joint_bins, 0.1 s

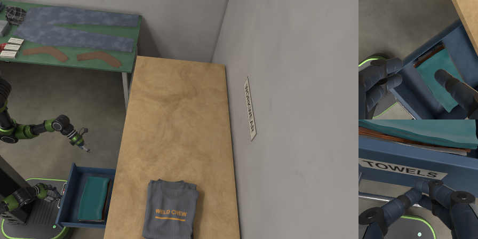R joints -50 -37 111 15 -29 100, 290 -55 748, 64 1 -77, 21 -96 16, 0, tips 0 -4 144, 12 4 147, -12 6 146. L joints 2 -17 136 26 -74 139, 435 187 943, 24 1 -97, 75 -63 18, 41, tips 0 30 146, 12 -28 147, -12 -28 147. Torso joints 641. Base. Camera 885 -568 2432, 6 57 -82, 99 3 10

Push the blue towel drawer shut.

130 129 128 130 127 125 0 128 128 128 128 128 128 128 128 128 128 128 128 128 128 128 82 128 128 128 128 128 128 128 128 128 128 128 128 128
